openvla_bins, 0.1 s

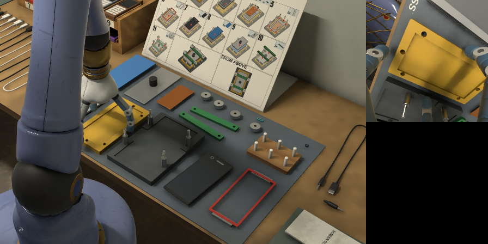R -197 4 1265, -3 76 65, 61 -50 61, 123, tips 0 -69 147, 60 34 147, -60 34 147. Base. Camera 865, 2 -76 -65

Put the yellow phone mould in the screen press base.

127 129 133 129 129 127 221 128 128 128 128 128 128 128 128 128 128 128 128
